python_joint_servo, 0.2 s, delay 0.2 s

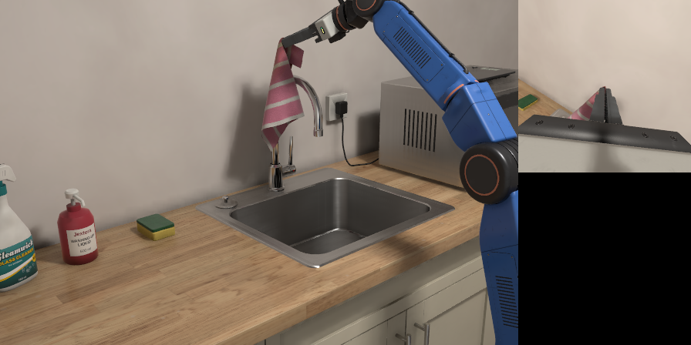R joints 53 11 45 24 58 144, 813 -628 1366, 80 -49 -35, -43 -87 24, 3. Camera 685 953 1524, 13 -94 -31, -99 -13 -4
arm.servo_j([0.918, 0.188, 0.789, 0.411, 1.007, 2.520])
arm.gripper.move(0.003)

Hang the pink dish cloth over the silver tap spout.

arm.servo_j([1.039, 0.193, 0.818, 0.540, 1.020, 2.397])
arm.gripper.move(0.005)
